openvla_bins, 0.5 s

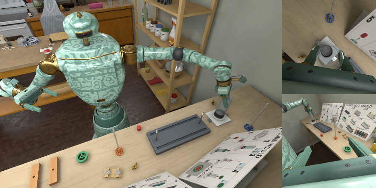R -465 37 732, 94 33 0, -20 59 -79, 110. L 490 46 844, 37 82 45, -54 58 -61, 55. Base. Camera 770, -3 -73 -68

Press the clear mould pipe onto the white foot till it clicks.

128 128 128 128 128 128 255 129 139 138 128 128 128 105 128 128 128
